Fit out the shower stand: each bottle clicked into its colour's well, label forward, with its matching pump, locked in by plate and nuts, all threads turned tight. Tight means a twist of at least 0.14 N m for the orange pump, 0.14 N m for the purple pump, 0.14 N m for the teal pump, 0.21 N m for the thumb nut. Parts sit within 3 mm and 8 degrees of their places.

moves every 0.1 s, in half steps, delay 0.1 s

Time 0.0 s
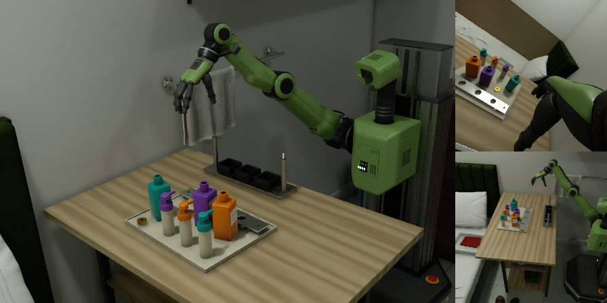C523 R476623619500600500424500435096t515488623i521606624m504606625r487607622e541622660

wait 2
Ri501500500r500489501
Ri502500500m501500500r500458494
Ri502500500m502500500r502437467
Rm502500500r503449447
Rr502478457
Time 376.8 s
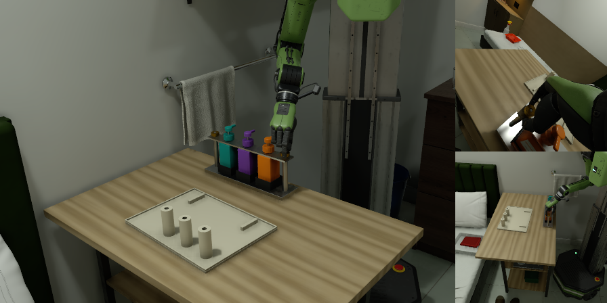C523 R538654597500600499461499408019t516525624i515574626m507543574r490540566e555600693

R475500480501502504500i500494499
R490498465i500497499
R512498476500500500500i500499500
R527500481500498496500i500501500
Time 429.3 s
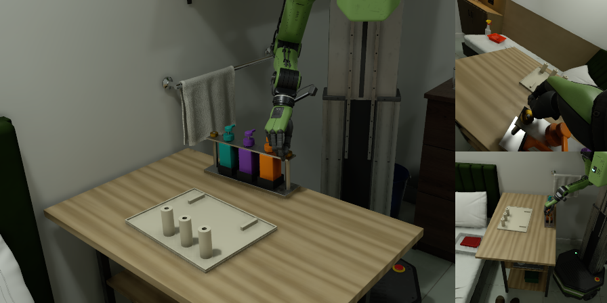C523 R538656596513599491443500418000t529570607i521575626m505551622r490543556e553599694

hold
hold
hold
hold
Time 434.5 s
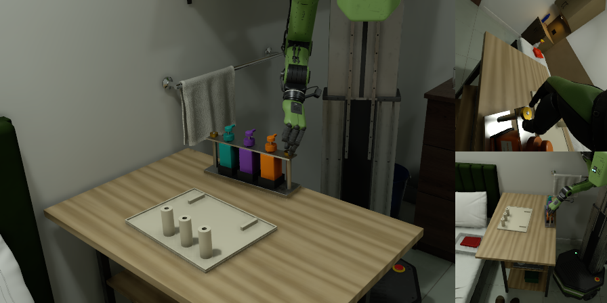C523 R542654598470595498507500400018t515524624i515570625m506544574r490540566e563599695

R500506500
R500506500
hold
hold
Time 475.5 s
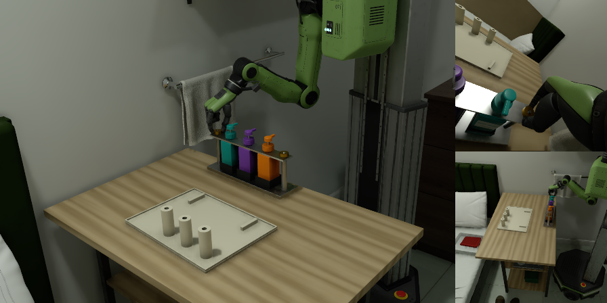C523 R489656651492599506410495457011t516527625i515563625m506544565r490541557e569642694

R499496498486518497500
R499496498488518496500t514534485
hold
R501496497496508500500i505470486
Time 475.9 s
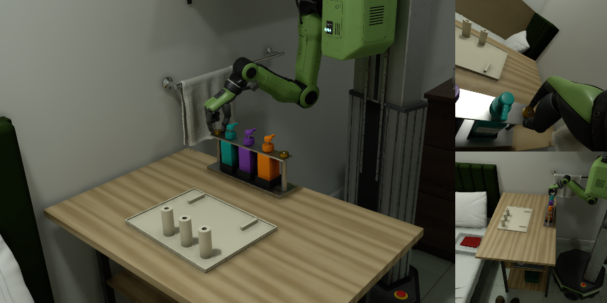C523 R489656651495600500406495467012t514527625i515563625m506544565r490541557e569641695

R501496497496504501500
hold
hold
R501496497t516534485
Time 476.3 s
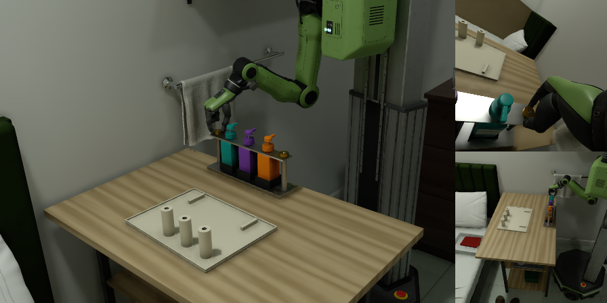C523 R489656651495600499405495469012t513527625i517563625m506544565r490541557e569641695

R500496500
Rt517534485
R501496497498502501500
Ri503470486
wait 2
R500496500501498502500
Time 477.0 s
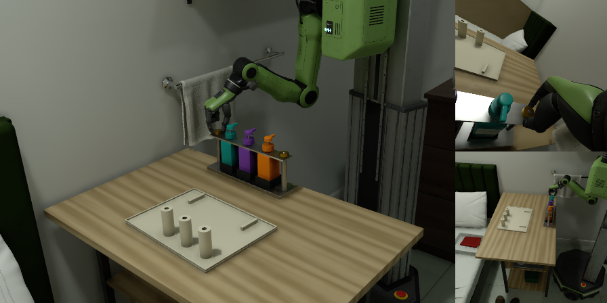C523 R489656651495600500405495469012t514527625i517563625m506544565r490541557e569641696

R500496500505494502500t517534485
R498496501506492504500
R500496500506494504500
R501498502503496503500t515534485
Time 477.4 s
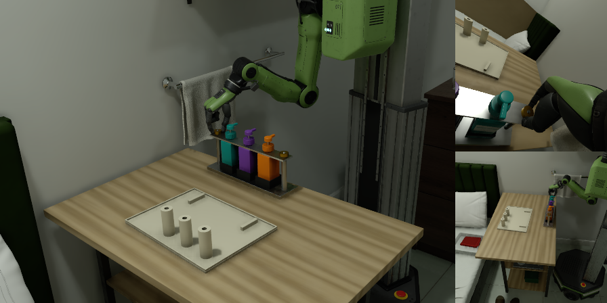C523 R488656651493600503407495463012t517527625i517563625m506544565r490541557e568641695

R500498500
hold
hold
hold
hold
hold
Rt512534485
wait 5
Rt513489499i499505499
Rt512483499i498507499
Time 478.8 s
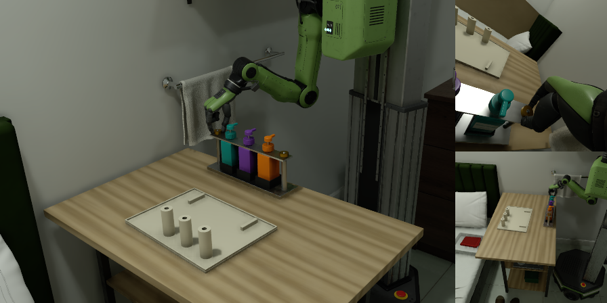C523 R488656652493600505408495461012t519527625i517563625m506544565r490541557e568641695

Rt511481498i498507499
Rt496487500i498510500
Rt489502501i502507501
R499500503t488510501i504503501
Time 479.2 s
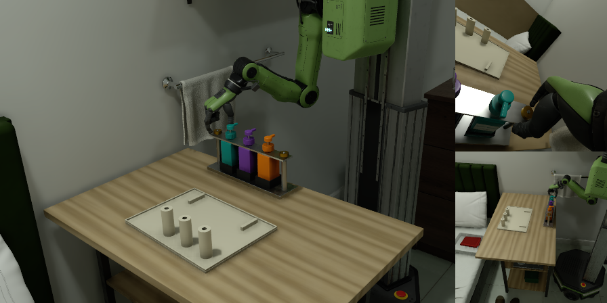C523 R488655651493600504408495462035t527508624i515573624m506544565r490541557e568641696

Rt493511500i505500501
Rt497507500
Ri502499500
hold
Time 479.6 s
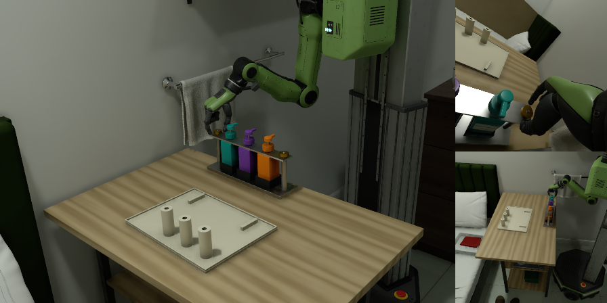C523 R488655652492600504407495462024t518520625i520574625m506544565r490541557e568641696

hold
hold
R501482497t497504499i494499500m500500509r500499509
R504466499502500499500
R515450505509494496500t498503500i496498500r500500507
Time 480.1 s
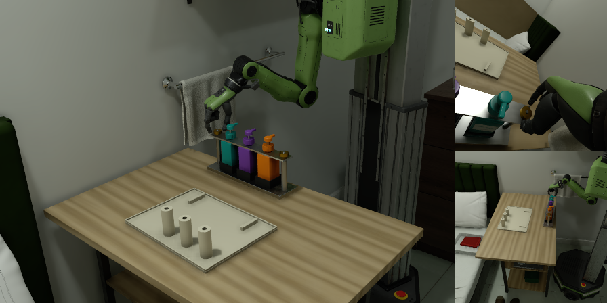C523 R489653652492600504407495462021t516522624i517573625m506543570r490540562e568641696

R531444513519486493500t499499500i499500500
R547446520526476490500t501509499i501491499m500500499r500501499
R555452523526472490500t500501500i500497500m500500501r499500500
R547462520520478492500t501508499i501492499m500500499r500500499
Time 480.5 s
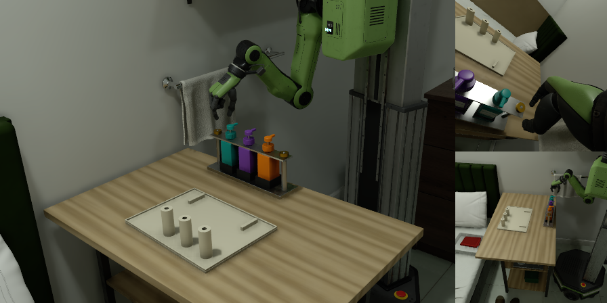C523 R496642655496598517413505452014t515527624i516569625m506543573r490540565e563641692

R533474513511488496500t499496501i499502501m500500501r500500501
R517486506
R507496501502498499500
Rt500498500i500501500
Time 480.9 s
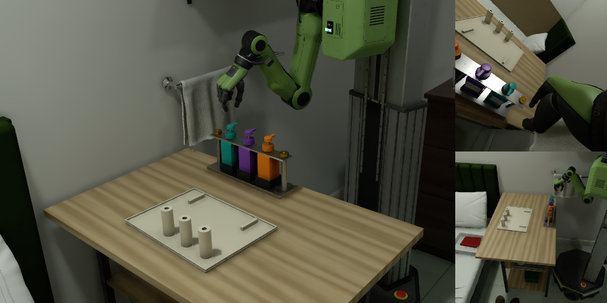C523 R502637658497597523417511445016t515525625i515569626m506543574r490540566e561641690

R499500498
hold
B500500506
B500500516
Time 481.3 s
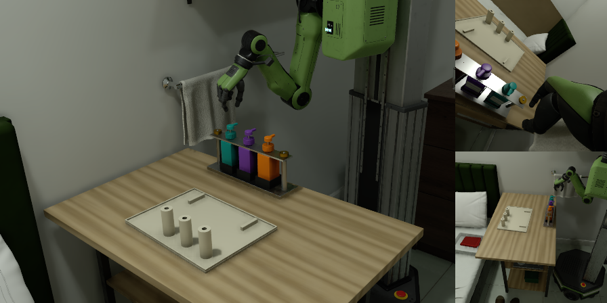C523 R502637658497597524417511445017t515524624i515570626m506543574r490540566e561641690

B500500530
B500500542
B500500553
R499500498500500500500 B500500562
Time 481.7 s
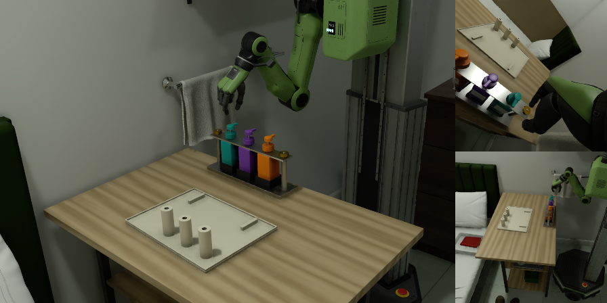C523 R502637648495597523423511438018t515524624i515570626m506543574r490540566e558641686

B500500570
R501500497 B500500576
B500500580
B500500582
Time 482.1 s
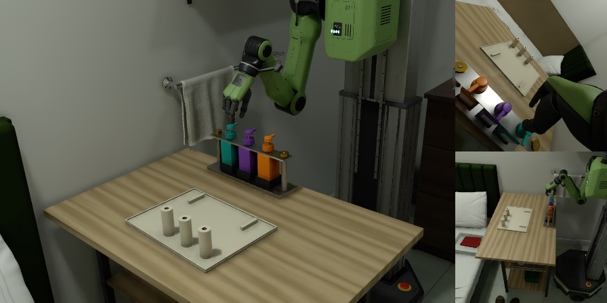C523 R506638626490597521437511423018t515524624i515570626m506543574r490540566e554641675

B500500582
B500500580
B500500575
B500500569
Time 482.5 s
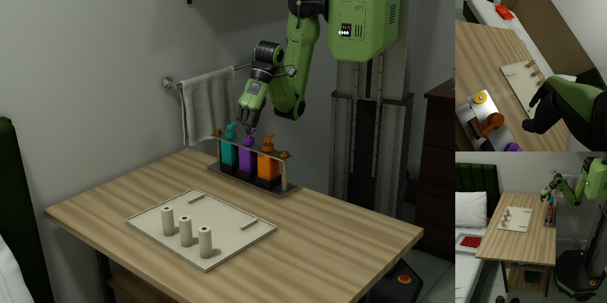C523 R516638602486597519457511411018t515524624i515570626m506543574r490540566e551641661

B500500562
B500500553
R500500500 B500500542
B500500530
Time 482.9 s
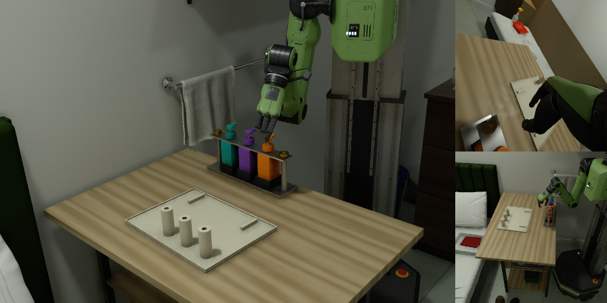C523 R526638587483597516472511405018t515524624i515570626m506543574r490540566e551641650

B500500517
R499500503
hold
hold
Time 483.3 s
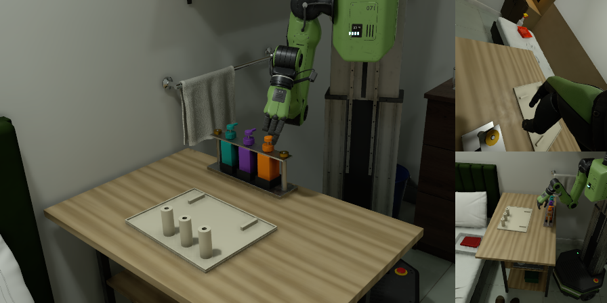C523 R529638583482597515477511403018t515524624i515570626m506543574r490540566e551641647

hold
hold
R500498500
R500486500e500486500
R500470500e500470500
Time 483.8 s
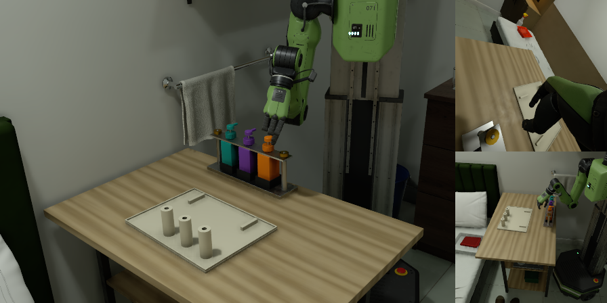C523 R529638583482597515476511403018t515524624i515570626m506543574r490540566e551641647

R500454500e499458496
R500446500e496454489
R500448500e497454493
R500454500e499454498
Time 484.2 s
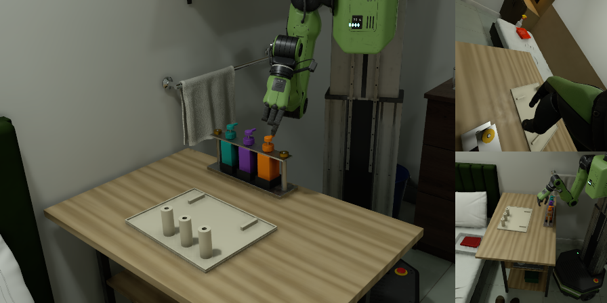C523 R529629583482597515476511403018t515524624i515570626m506543574r490540566e550633646

R500458500e501456502
R500460500e501456504
R500468500e505458513
R500484500e505474513
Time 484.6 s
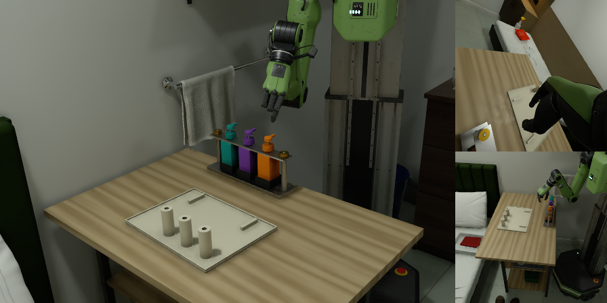C523 R529620583482597515476511403018t515524624i515570626m506543574r490540566e550624646

hold
hold
hold
hold
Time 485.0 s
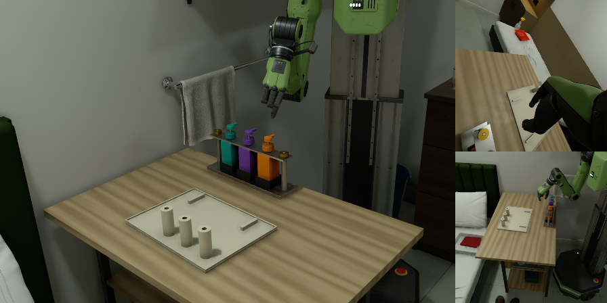C523 R529618583482597515476511403018t515524624i515570626m506543574r490540566e551621647

R501518502502502499500
R505542507503502497500
R512566519499502496500
R518578529490502497500
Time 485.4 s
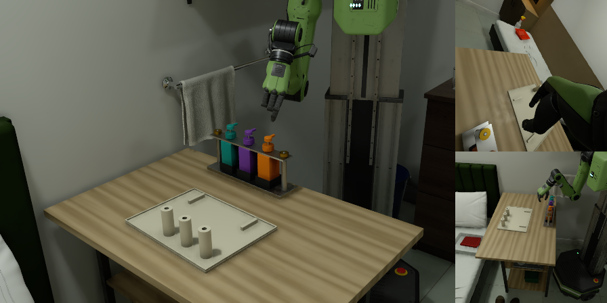C523 R529622584483597517476512404018t515524624i515570626m506543574r490540566e552621650

R525582540482502499500
R529578546478502500500
R530574548480502497500
R526570543481502497500
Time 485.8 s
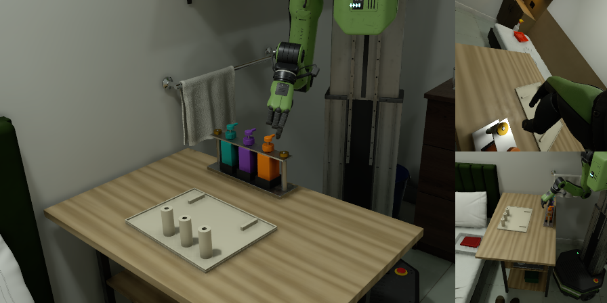C523 R534638591485599507474503403018t515524624i515570626m506543574r490540566e561619675

R515560526487500499500
R506548509
R501526497
R501510497
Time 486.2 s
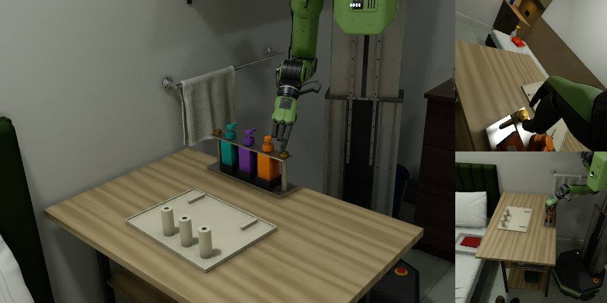C523 R537651597486599498474494404018t515524624i515570626m506543574r490540566e567614691

hold
hold
R500498500
hold
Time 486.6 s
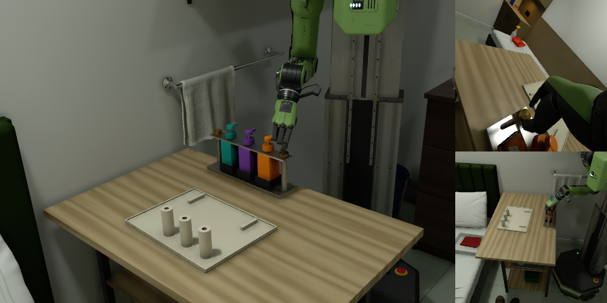C523 R538652597486599498474494404018t515524624i515570626m506543574r490540566e568614691

R499498498
hold
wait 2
R502506499502502499500
R502514499503502497500
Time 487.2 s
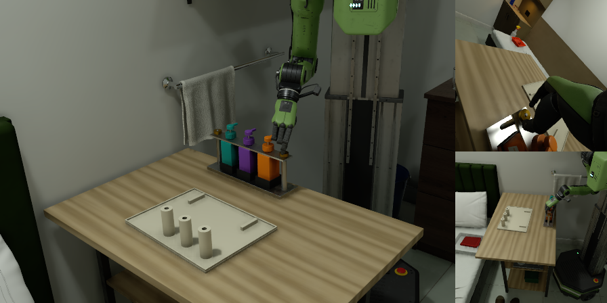C523 R537652596486599498474494404018t515524624i515570626m506543574r490540566e567614691

R502516499
R500514500
R500508500
R501504502
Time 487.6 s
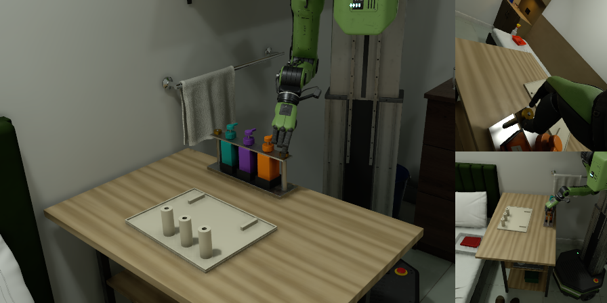C523 R538655596487599500473496404018t515524624i515570626m506543574r490540566e568614691

hold
R500500500
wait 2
R498500501
R497502499
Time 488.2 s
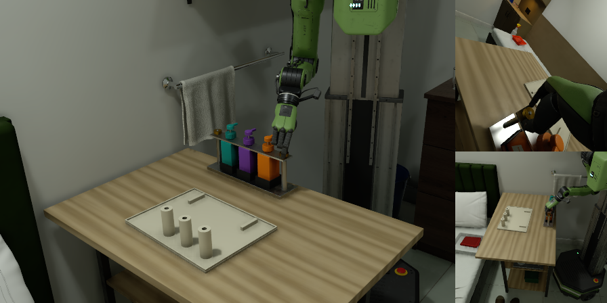C523 R538655597487599500473496404018t515524624i515570626m506543574r490540566e568614691

hold
hold
R500500500
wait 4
R501502502
hold
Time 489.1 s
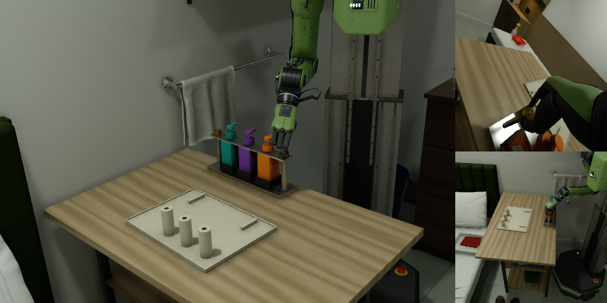C523 R537655596487599500473496404018t515524624i515570626m506543574r490540566e568614691

hold
hold
Rt500504500i500495500
Rt500505500i500494500
Rt500505500i500494500
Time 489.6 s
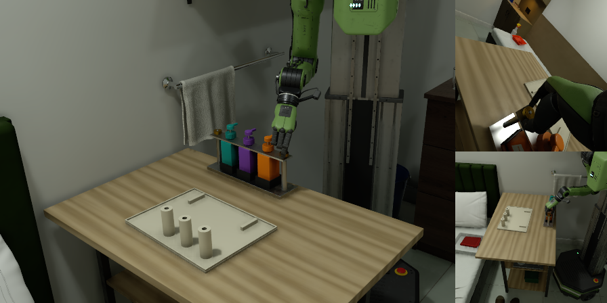C523 R538655597487599500473496404016t515525625i515568626m506543574r490540566e568614691

Rt500506500i500499500
Rt500506499
Rt501510497i501488497m500500499r500500499
Rt502521493i503477492m500500497r500500497
Rt504530488i506467486
Rt504534485i507465483m500500497r500500497
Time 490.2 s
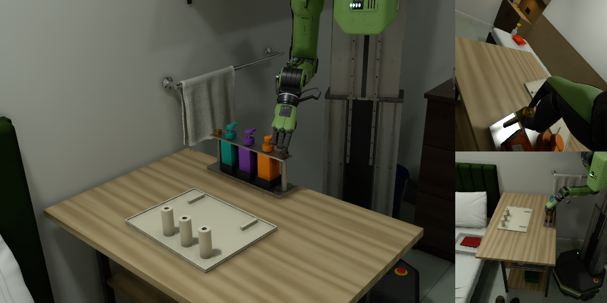C523 R538655597487599500473496404010t514529624i515564625m506543572r490541564e568614691

Rt505535484i507464482m500500497r500500497
Rt505535485i507465483m500500497
Rt505533486i506466484m500500497r500500497
Rt505530488i506468486m500500497
Rt511528489i505470487r500501498
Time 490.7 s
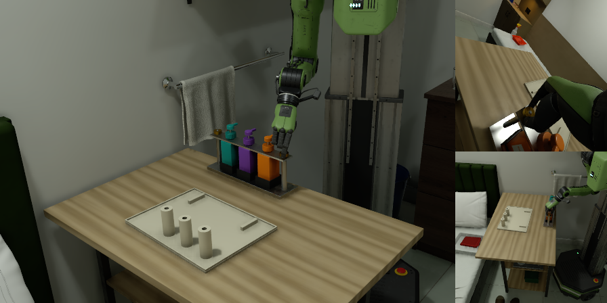C523 R538655597487599500473496404009t514529624i516564625m507543568r490541561e568614691

Rt515528489
Rt515528489m500500499r500500499
R500502500500500500500
hold
